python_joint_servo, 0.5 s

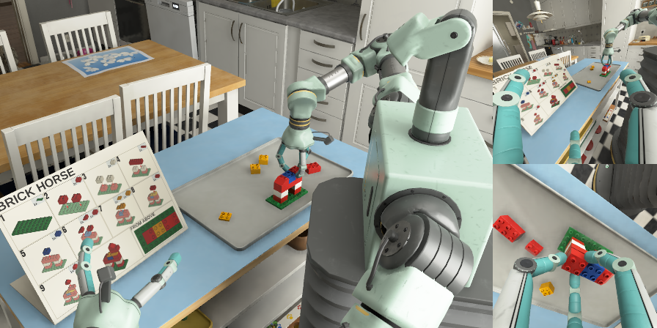R joints 36 98 -58 130 -123 81 136, 270 -454 912, 1 1 -100, 55 83 1, 32, tips 0 -23 145, 22 12 146, -21 12 146. L joints 33 39 2 93 -96 109 -155, 486 232 1116, 11 -98 -14, -91 -16 38, 142, tips 0 82 147, 71 -41 147, -71 -41 147. Torso joints 398. Base. Camera 203 729 1676, 15 -83 -54, -98 -19 1
right.servo_j([0.626, 1.709, -1.007, 2.270, -2.140, 1.422, 2.374])
right.gripper.move(0.032)
right.move_thumb(0.000, -0.023, 0.145)
right.move_index(0.022, 0.012, 0.146)
right.move_middle(-0.021, 0.012, 0.146)
left.servo_j([0.580, 0.677, 0.042, 1.625, -1.682, 1.898, -2.698])
left.gripper.move(0.142)
left.move_thumb(0.000, 0.082, 0.147)
left.move_index(0.071, -0.041, 0.147)
left.move_middle(-0.071, -0.041, 0.147)
torso.move(0.398)
base.move(0.000, 0.000, 0.000)

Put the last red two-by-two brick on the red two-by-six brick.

right.servo_j([0.621, 1.699, -1.006, 2.264, -2.151, 1.430, 2.374])
right.gripper.move(0.017)
right.move_thumb(0.000, -0.021, 0.144)
right.move_index(0.018, 0.011, 0.144)
right.move_middle(-0.017, 0.010, 0.145)
left.servo_j([0.582, 0.676, 0.040, 1.623, -1.683, 1.898, -2.698])
